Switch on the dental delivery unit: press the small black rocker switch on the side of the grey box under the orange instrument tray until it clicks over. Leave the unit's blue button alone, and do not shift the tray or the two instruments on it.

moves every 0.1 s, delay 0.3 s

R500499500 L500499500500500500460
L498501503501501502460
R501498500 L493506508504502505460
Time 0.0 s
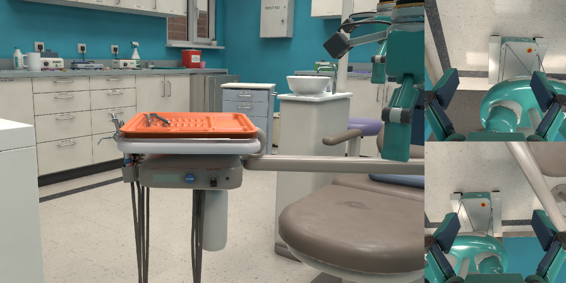C511 R591509471500600500563500577096e643482432 L556523367500600500564500577096e596457308

L487511514507503508460
L482515521509504511460
L480517526511506513460
R500499500 L480517528512507513460
L480517529512507513461
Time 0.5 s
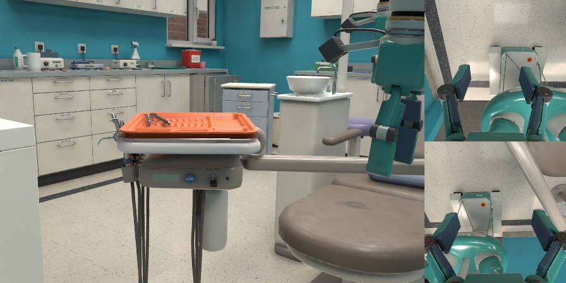C511 R591509471500600500563500577096e643482432 L552527372492599507566500575061e596457308

L480517530512508512500
L480516532513508511500
L480515532514508511500
L480515532515508510500
L481515533515508509500
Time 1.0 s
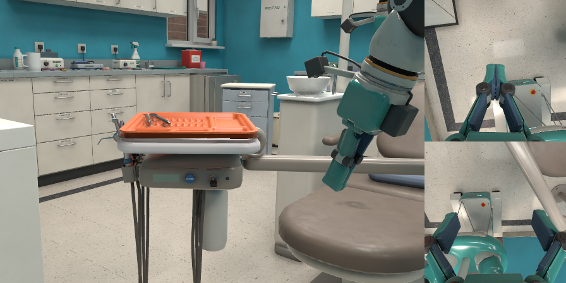C511 R591509471500600500563500577096e643482432 L540538390472590532576501565000e591459313

L481515533515508508500
L481514533515508508500
L481512532516508508500
L482512532517508507500
L482511531517508506500
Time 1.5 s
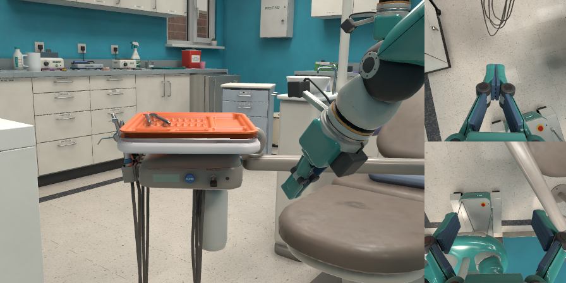C511 R591509471500600500563500577096e643482432 L530547407465573559585498553000e581465322

L482511530516507506500
L484510528516507506500
L484510528517507506500
L484509527517507506500
L485509525517506506500
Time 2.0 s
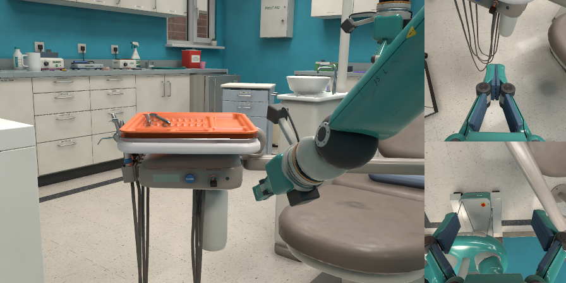C511 R591509471500600500563500577096e643482432 L522554423468551580591494540000e571475329

L486508524517506507500
L486507522517506508500
L487506519515505507500
L490505515512503506500
L493503511510502506500
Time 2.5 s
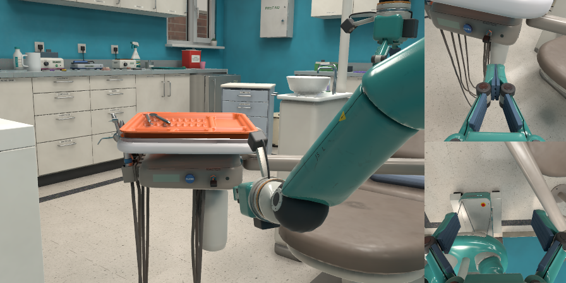C511 R591509471500600500563500577096e643482432 L513559438476518595597495525000e558499341

L494502507508502505500
L496501504
L499499501502500501500
hold
hold
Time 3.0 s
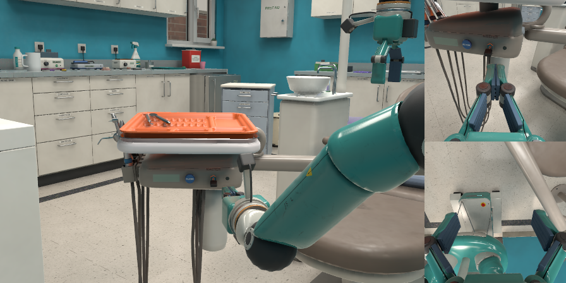C511 R591509471500600500563500577096e643482432 L509562444480501598598500520000e555512345

hold
hold
hold
L501497500
hold
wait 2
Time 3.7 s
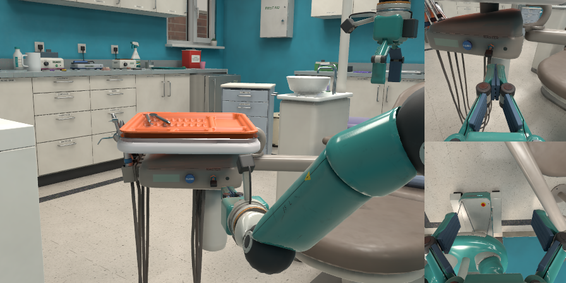C511 R591509471500600500563500577096e643482432 L509562444479500598598500521000e555513346

L499501502
L497504505
L495508509
L493509512
L492509515
L493507516
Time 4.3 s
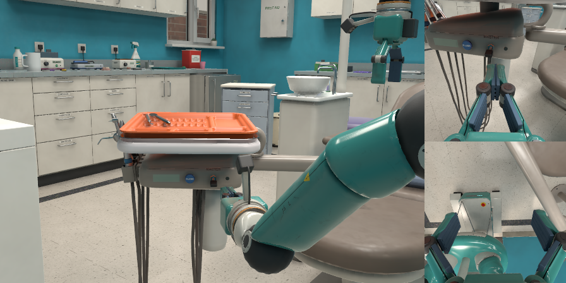C511 R591509471500600500563500577096e643482432 L508563445479500598598500521000e555515347

L494505517
L495503517
L496500515
L498498512
L498495508
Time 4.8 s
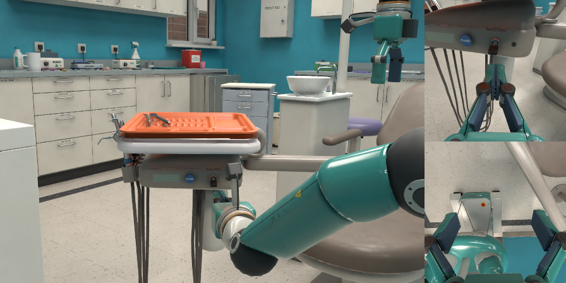C511 R591509471500600500563500577096e643482432 L504568454480500598598500520000e557528354

L499493505
L500491502
L501490500
L500490499
L500491500
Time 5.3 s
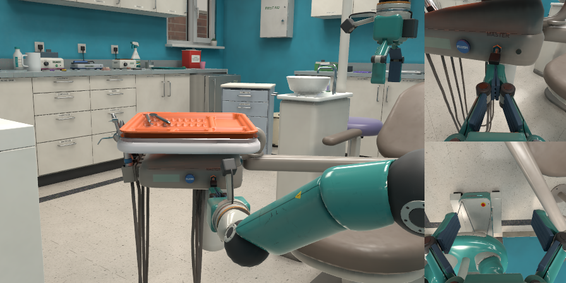C511 R591509471500600500563500577096e643482432 L503567459480500598598500520000e558531357

L501493500
L501494500
L501495500
hold
hold
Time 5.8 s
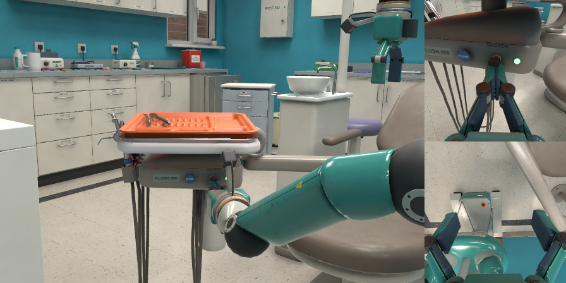C511 R591509471500600500563500577096e643482432 L503563460479500598598500521000e558528357

L501498497
L501501494500500500540
L503502486500500500540
L505503478500500500540
L507501469500500500540
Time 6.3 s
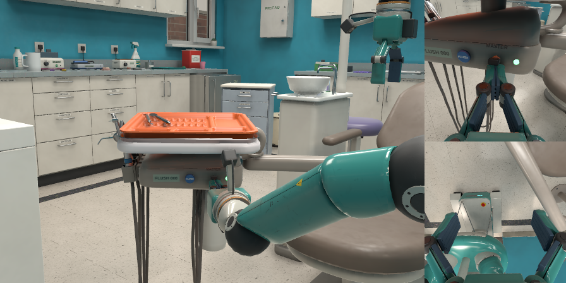C511 R591509471500600500563500577096e643482432 L503563459480500598598500520000e558527356

L508499464500500500540
L508499464500500500540
L508500466500501500540
L507500472500501500540
L505499478500501500528
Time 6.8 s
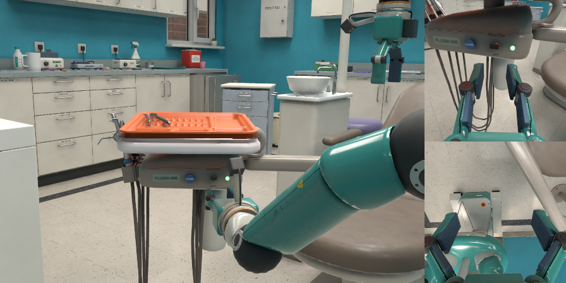C511 R591509471500600500563500577096e643482432 L506564446479500598598500521039e555518348

L503499486
L502499492
hold
hold
hold
